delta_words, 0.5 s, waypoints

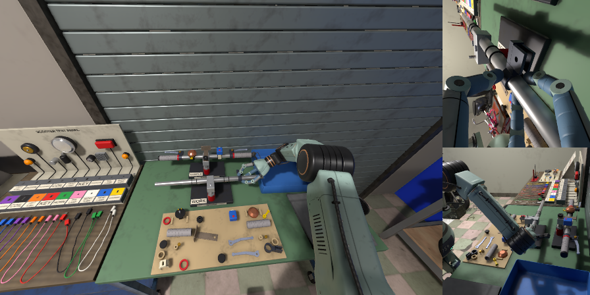R 114 623 497, -82 54 -20, 58 78 -25, 27, tips 0 -29 146, 16 10 148, -13 10 147. Base. Camera 740, 0 64 77, 100 0 0

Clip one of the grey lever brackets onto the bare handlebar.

R right 0 tipaway 0 open 25t500493500i512506498m485507499 B500500500
